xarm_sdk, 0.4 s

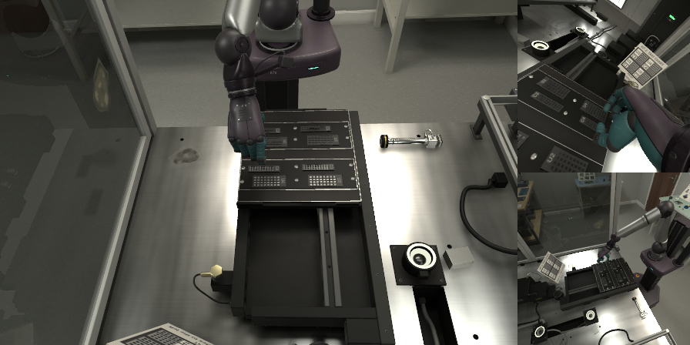R 531 -105 998, 2 17 -99, 99 -12 0, 13, tips 18 27 110, 17 68 113, 6 43 77, -10 40 66, -22 39 59. Base. Camera 1159 -148 1706, -63 3 -78, 12 99 -6
arm.set_servo_cartesian([531.3, -105.4, 997.6, 180.0, -9.6, 83.3])
arm.set_gripper_position(111)
arm.move_thumb(18.1, 27.5, 109.8)
arm.move_index(17.1, 67.5, 112.6)
arm.move_middle(6.1, 42.6, 77.5)
arm.move_ring(-9.8, 39.9, 66.0)
arm.move_little(-21.6, 39.2, 59.0)
base.move(0.0, 0.0, 0.0)

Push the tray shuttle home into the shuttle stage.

arm.set_servo_cartesian([531.2, -105.4, 997.6, 180.0, -9.6, 83.3])
arm.set_gripper_position(850)
arm.move_thumb(16.5, -12.0, 123.5)
arm.move_index(22.9, 104.5, 124.8)
arm.move_middle(6.2, 102.2, 125.4)
arm.move_ring(-9.8, 40.0, 66.2)
arm.move_little(-21.2, 39.7, 58.4)
base.move(0.0, 0.1, 0.0)
